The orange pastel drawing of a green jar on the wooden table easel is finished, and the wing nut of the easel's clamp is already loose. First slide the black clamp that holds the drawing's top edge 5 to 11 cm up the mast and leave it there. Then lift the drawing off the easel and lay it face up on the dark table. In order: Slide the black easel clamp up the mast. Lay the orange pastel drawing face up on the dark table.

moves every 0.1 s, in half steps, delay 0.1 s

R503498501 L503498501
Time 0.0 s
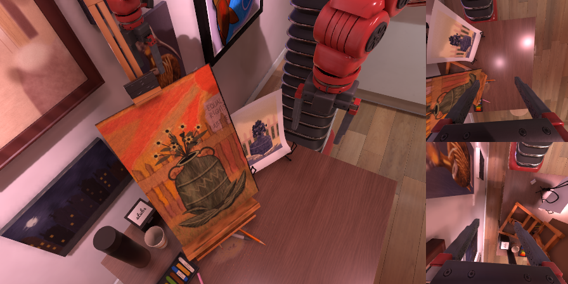C552 R437609412500600500585500447080e463547453 L543609334500600500584500446080e582547365

L494496501499502505500
L480492502498504513500
L459486505497510523500
L441478506496514533500
L423468510492518537500
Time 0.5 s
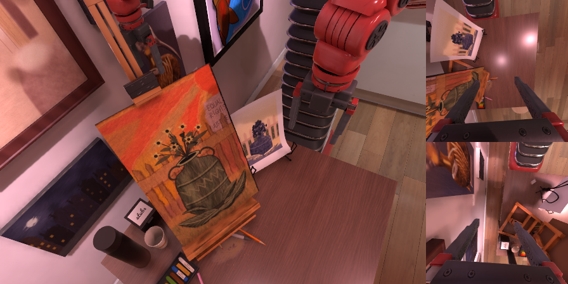C552 R437609412500600500585500447080e463547453 L540609334495600499583504445080e582549365

L412460512488520539500
L405454516483522538500
R502498503 L397448518476522535500
Re499498494 L392444521469520530500e467510538
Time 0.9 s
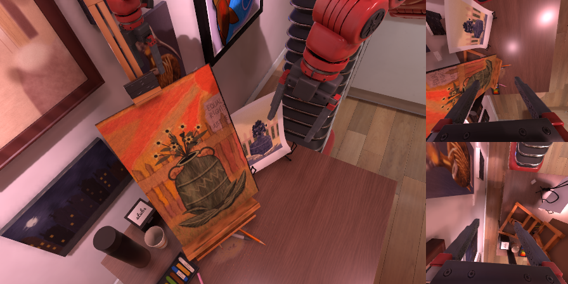C552 R437609412500600500585500447080e463547453 L526603336474596495574517435080e583553366

L385436525462518527500e450508545
L382434532459514521500e431512561
L381428534458510520500e417516569
L381428542455506519500e397530585
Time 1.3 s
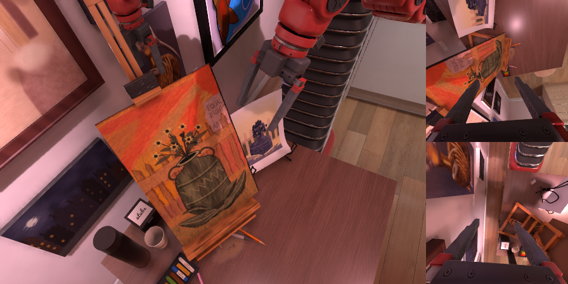C552 R437609412500600500585500447080e463546453 L508593339459589481564514425080e576554373

L386424547455504519500e385538601
L391426559456502516500e374544626
L398432571455502514500e378542640
L407444579453502511500e386544654
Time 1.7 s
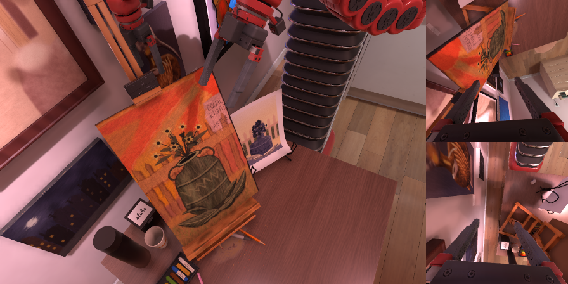C552 R437609412500600500585500447080e463547453 L488581346449578463561502420080e558559388

L421458583453504507500e403548660
L435468579452506505500e421550655
L450480573452508500500e442552643
R504496500 L465486564454510497500e459550625
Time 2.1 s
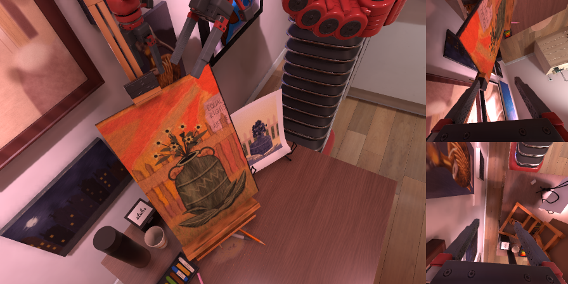C552 R437609412500600500585500447080e463547453 L473573359444563447558485420080e541566413

L477486553458510495500e471544605
L486488540465508495500e478536582
L491490528472506495500e484530560
L495490519480504498500
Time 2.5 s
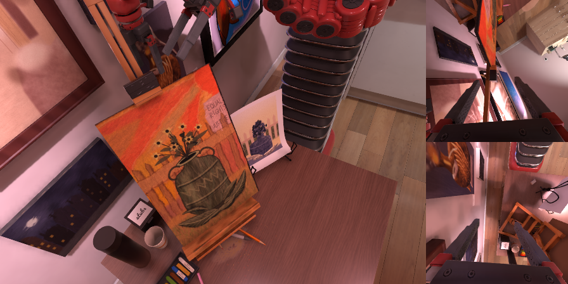C552 R437609412500600500584500447080e463546453 L468572368441550437553465423080e536573432

hold
hold
hold
hold
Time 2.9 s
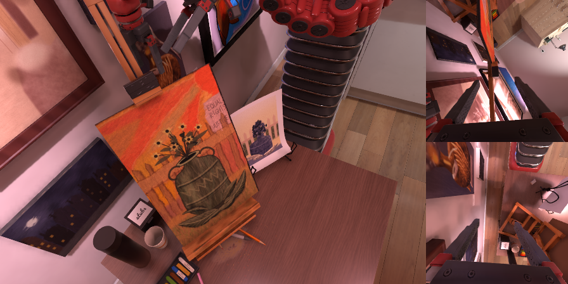C552 R437609412500600500585500447080e464546452 L467570371440546434551458425080e535575437

hold
L505498501
L507496500
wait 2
L505498501
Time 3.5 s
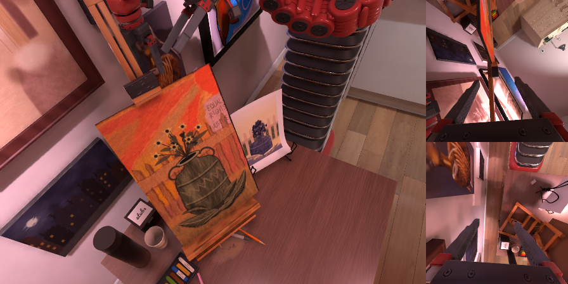C552 R437609412500600500584500447080e463546453 L467570371440545434551458425080e535575437

hold
hold
hold
L490510490501500502494
L476522479e481522467
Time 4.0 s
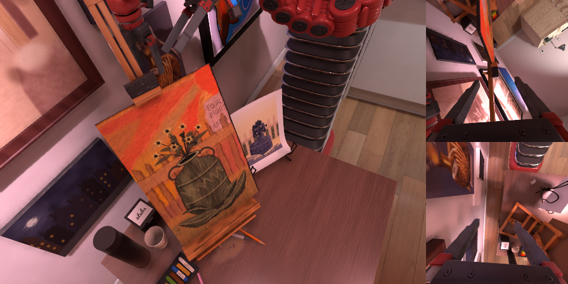C552 R437609412500600500585500447080e464546452 L467571371441546434551458425080e535575438

L465532467
L461534465500500500494
L464532466
L470526469499500503494
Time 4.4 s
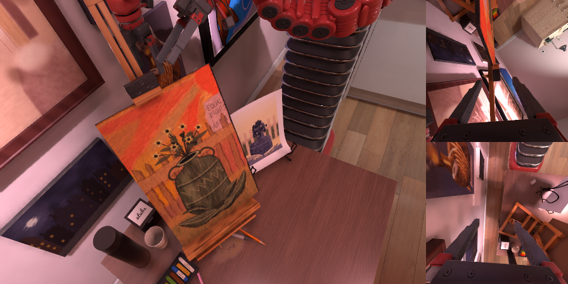C552 R437609412500600500585500447080e464546452 L462575366441546434552458425070e532578432

L475520473499500503500
L480514477499500503494
L488508484
L496502493500502500494
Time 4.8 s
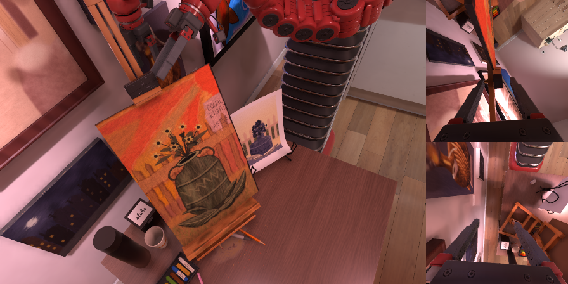C552 R437609412500600500584500447080e464546453 L457580361441546433552458426058e531580425

hold
L504496502501502502494
hold
L503496501500500500494
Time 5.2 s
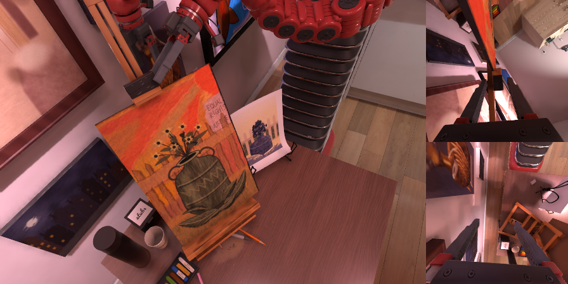C552 R437609412500600500585500447080e464546453 L456580360441546434552458425046e531580424

L503496501
L503496501500500500494
hold
L505498501498500501494
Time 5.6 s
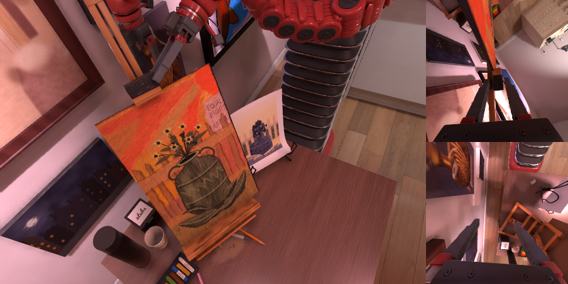C552 R437609412500600500585500447080e464546453 L456580360441546434552458425034e531580424

hold
L504498500500500500494
L503496501
L501496502501500502494
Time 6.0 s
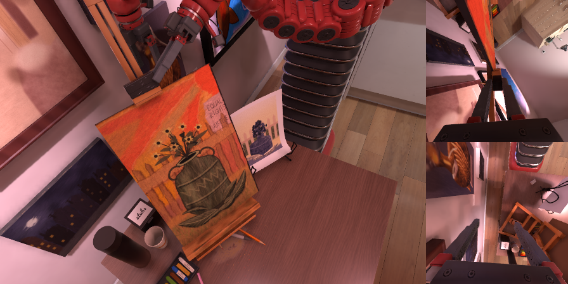C552 R437609412500600500585500447080e464546453 L456580360441545433552458426022e531581424

hold
hold
hold
L498482508500500500500
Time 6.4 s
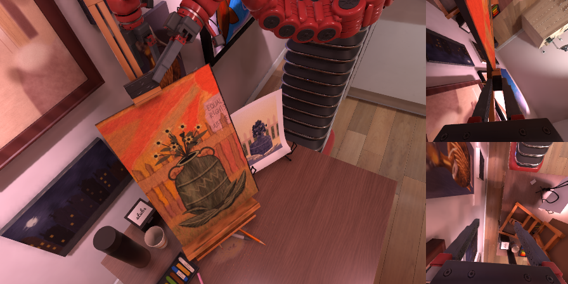C552 R437609412500600500585500447080e463546453 L456580360441545433552458425022e531581424

L493468516
L489454520
L488448523
L486446524
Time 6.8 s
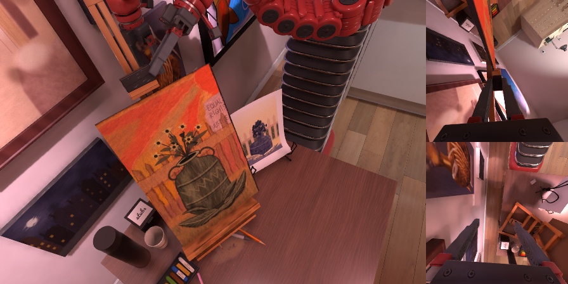C552 R437609412500600500585500447080e463546453 L455576362442546433552458426022e530577424

L485442525
L486444524
L486448524
L487450521
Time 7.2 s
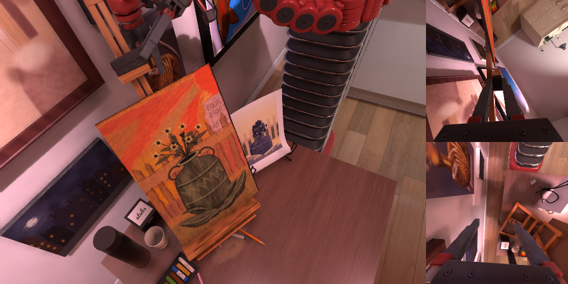C552 R437609412500600500584500447080e463546453 L453567365442546433552458426022e528569423

L490458519501504502529
L494470513
L497482506499502503500
L503492501
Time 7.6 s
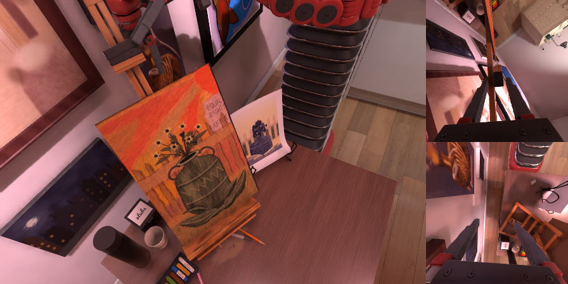C552 R437609412501600500584500446080e463546453 L450561368441546434551458425047e527563423

hold
hold
R504498502
hold
hold
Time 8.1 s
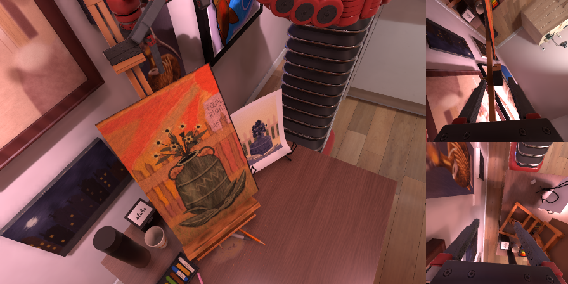C552 R437609412500600500585500447080e464546453 L450561368441545433552458425051e527563423

hold
R503496501 L522498510502500499500
L540502521504498495500
L558508531507496492500
L566516534510492485500
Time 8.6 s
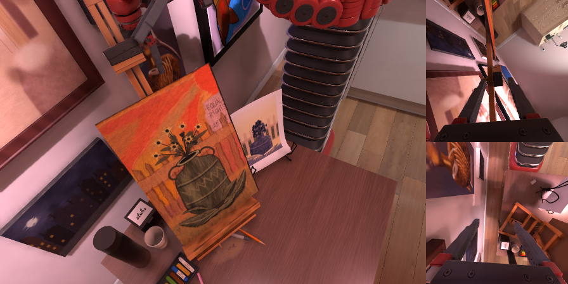C552 R437609412501600500584500447080e463546453 L453561369441546434551458425051e528563424

L561536522514488480500
L550552506515484475500
L537566492519484473500
L529570486520484470500
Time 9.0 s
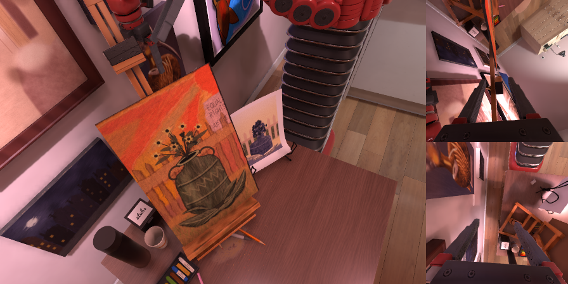C552 R437609412500600500584500447080e463546453 L462566373449555434552458425051e530563429

L527570482519484473500
L523562484518486476500
L521552488514488480500
L517538493512492484500
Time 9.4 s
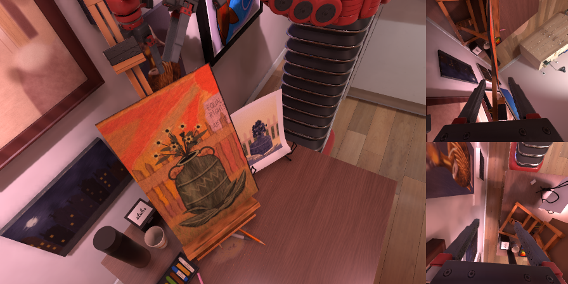C552 R437609412500600500585500447080e464546453 L465578370465569437552458425051e527561424

L513522495
hold
hold
hold
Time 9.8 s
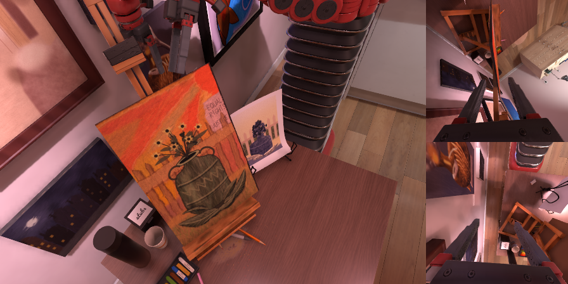C552 R437609412500600500584500447080e463546453 L467584369472574439551458425051e525561422

hold
hold
L501496502
hold
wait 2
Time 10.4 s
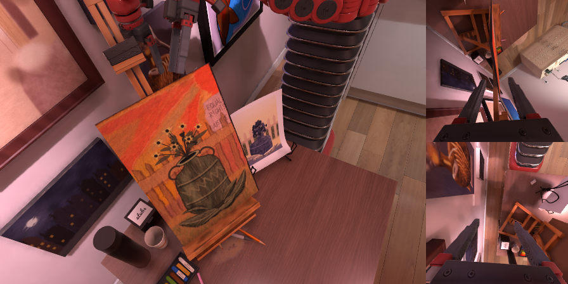C552 R437609412500600500585500447080e463546453 L467583369472574439551458425051e525560422

L498510489500498500490
L494524478500498500485
L491536468
L490540467
L490542467
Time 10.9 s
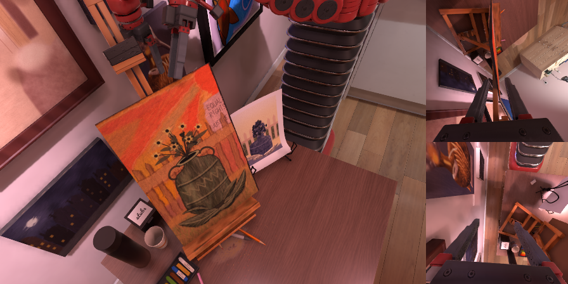C552 R437609412500600500584500447080e463546453 L466586366473574439552458426036e525562420

L490540467
L490536471
L492530475
L495518484
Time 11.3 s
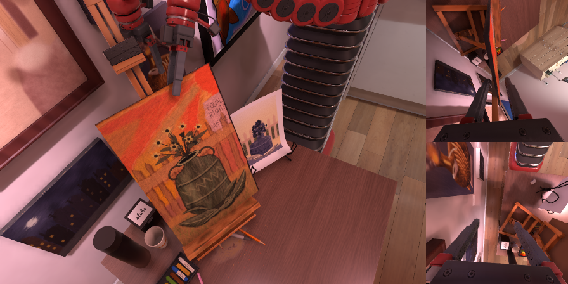C552 R437609412500600500585500447080e463546453 L463594360473575439552458426036e524565416

L499508494
hold
L504498502500500500465
hold
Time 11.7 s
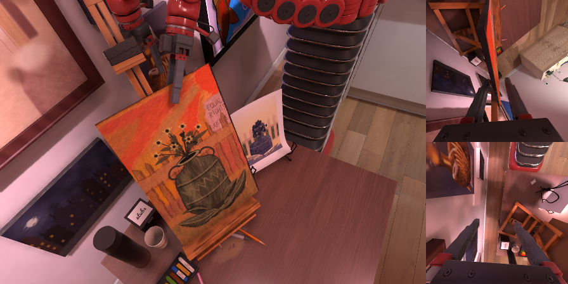C552 R437609412500600500585500447080e463546453 L462596358473574439552458426036e524566415

hold
hold
hold
hold
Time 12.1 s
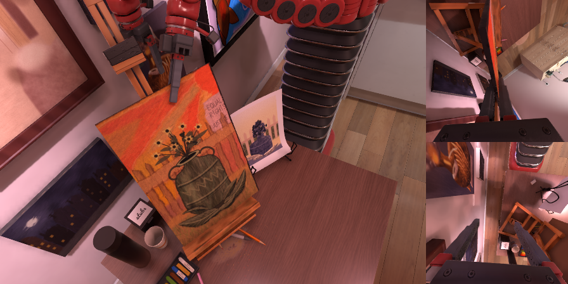C552 R437609412500600500584500447080e463546453 L462596358473575439552458426005e524566415

L504498500
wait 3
L503480501501502502500
L502462503
L503444501
L509432495
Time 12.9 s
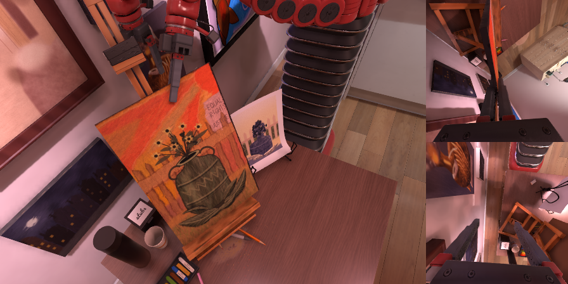C552 R437609412500600500585500447080e463546453 L462595358473575440552458425005e524564414

L526430469496502505500
L546438443
L566448422494504501500
L578462415492506498500
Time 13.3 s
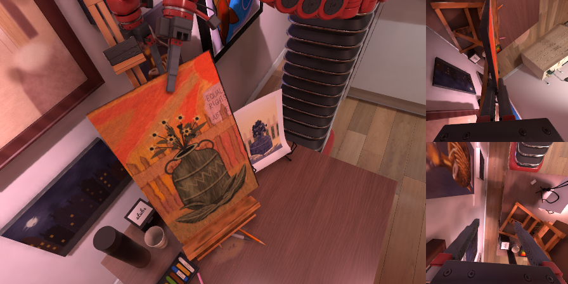C552 R437609412501600500584500446080e463546453 L465585355471575441552460424005e526557410

L588480421488512500500
L598500429483518498500
L607522442480524498500
L614542450480526493500
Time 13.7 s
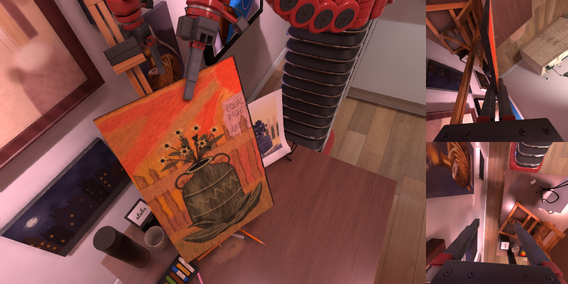C552 R437609412501600500585500447080e463546453 L478581341465572441547459422005e534563402

L619554458479530491500
L620560460479530491500
L621562462477530492500
Re499496494 L622564464477530492500e556566505
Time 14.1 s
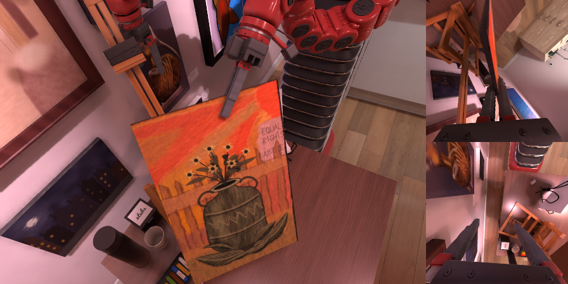C552 R437609412501600500584500446080e463546453 L496589334453565441532450419005e544580404

L622564466477532492500
L622562466477534492500
L619558466478534494500
L619558466476534495500
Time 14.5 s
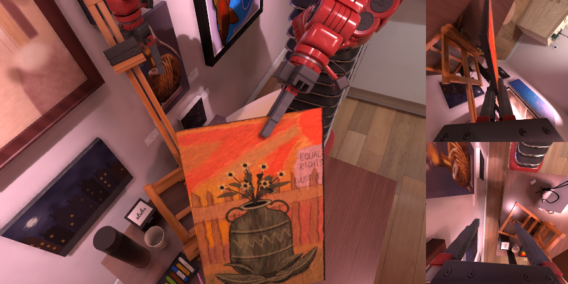C552 R437609412500600500584500447080e463546453 L516600328441559444515440421005e555590404

L619558466476534495500
L620558467475534496500
L620560467476534495500e620566440
L620558467475532496500e629572439
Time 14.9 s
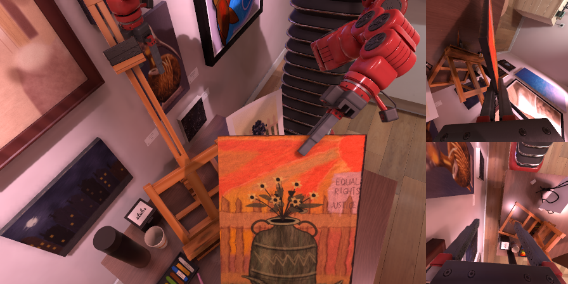C552 R437609412500600500585500447080e463546453 L535611322430554453497432427005e572600394

L623558468476532498500e640570439
L622560471477532500500
L622558471477532500500
L619562470477530500500
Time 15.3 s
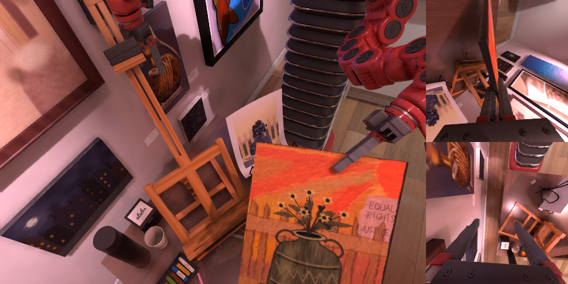C552 R437609412500600500585500447080e463546453 L554621317421549463482424438005e595610383

L606566475478526499500
L588568481481520499500
L560560488484510500500
L535550493489504502500
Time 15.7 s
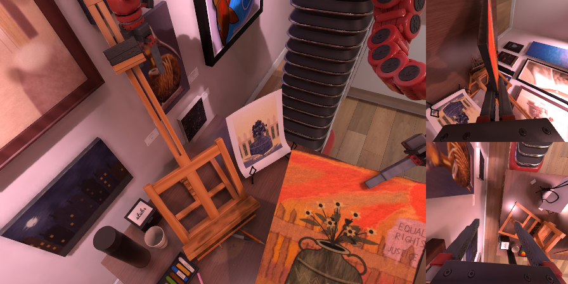C552 R437609412500600500584500446080e463546453 L571633312415546474471419450005e620616376

L513530499
hold
hold
hold
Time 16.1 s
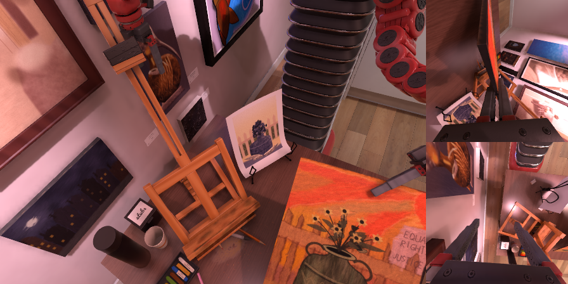C552 R437609412500600500585500447080e463546453 L575640311415546475470417452005e625620376

L499494503
hold
L501502502
L499512503492502507500
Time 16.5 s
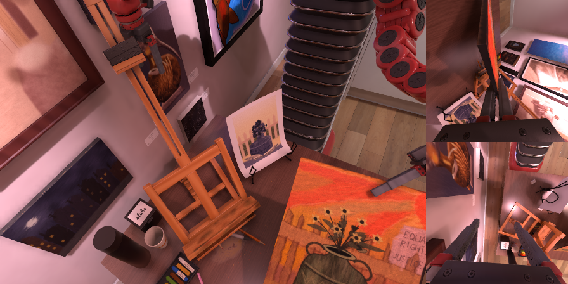C552 R437609411500600500585500447080e463546453 L576640311415546475470418452005e625620376

L496526505494506510500
L499534505494508510500
L501538506498508508500
L501538506498508508500
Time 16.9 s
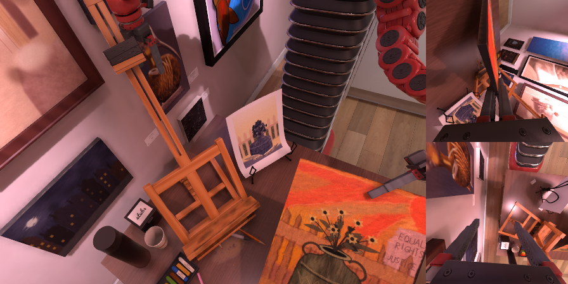C552 R437609412500600500584500447080e463546453 L575644311413543477471416454005e627622376

L500536507498508508500
L502532503495504507500
L503530505497500502540
L506528510498498501500
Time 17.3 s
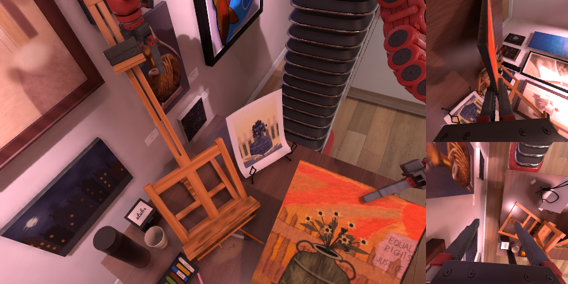C552 R437609412500600500584500446080e463546453 L575652312411541481471416455005e632624374

L514536515496492498500
L523550519494486494500
L526562522492482491500
L527574526493480488500
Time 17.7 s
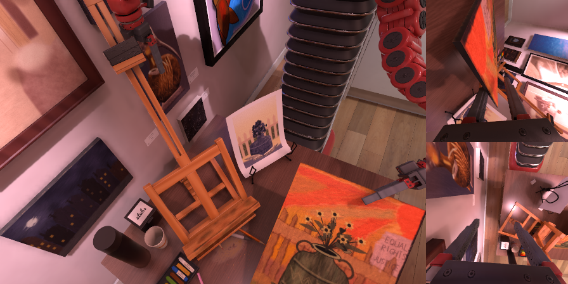C552 R437609412500600500584500447080e463546453 L577657313412541477472415455040e630629378

L529582527493478488500e455552561
L531588526492478486500
L527590523493478488500
L527590519492476486500e474558563
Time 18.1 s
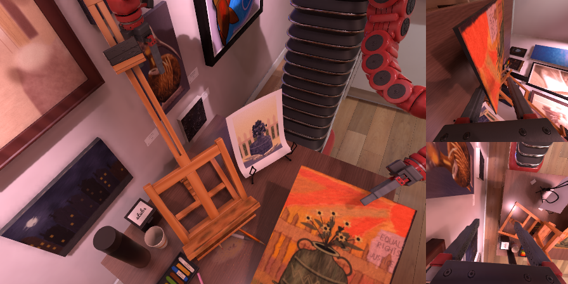C552 R437609412500600500585500447080e463546453 L581671318418546465472415455045e623639389

L523590519493476488500
L522586515492476486500e484556565
L519582512493478488500e488548555
L515576510494482490500e493542548
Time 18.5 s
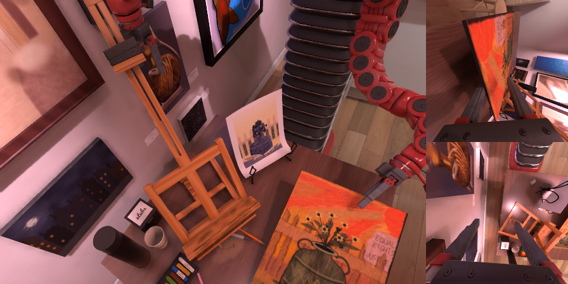C552 R437609412500600500584500447080e463546453 L585685320427549453472415456045e619648399

L513566506495486491500e501534534
L510556506e509526520
L509546504e512518509
L506538506
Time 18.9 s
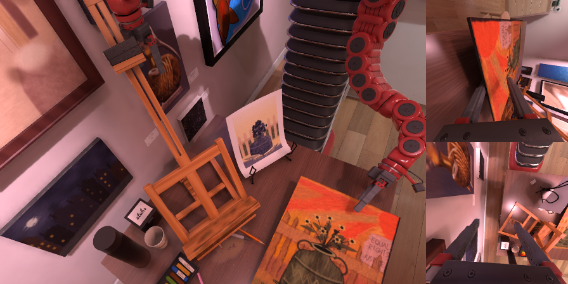C552 R437609412500600500585500447080e463546453 L587697322433551445471415456045e619654406

L505526501
hold
hold
hold
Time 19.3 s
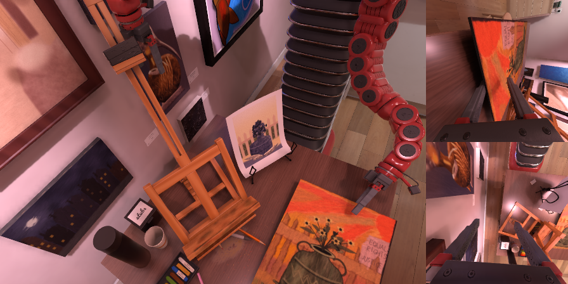C552 R437609412500600500584500447080e463546453 L588703322434551445471415456045e620656407

hold
L503500505507500496500
L505500509514500492500
L510502513521500488500
L512502516526500485500
